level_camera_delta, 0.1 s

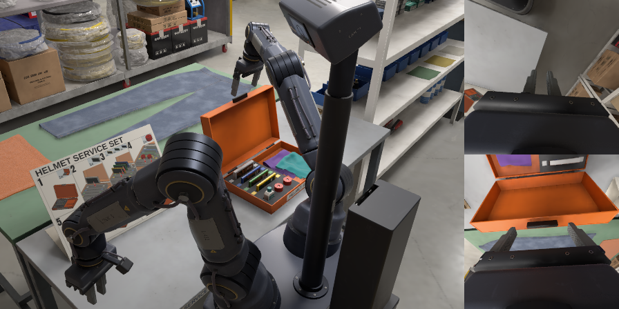R 46 644 1461, -18 97 16, -66 0 -75, 107. L -311 794 641, -9 100 4, -46 0 -89, 20. Base. Camera 976, 0 54 84, 100 0 0

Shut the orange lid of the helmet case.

R496501504500500500500 L500500500
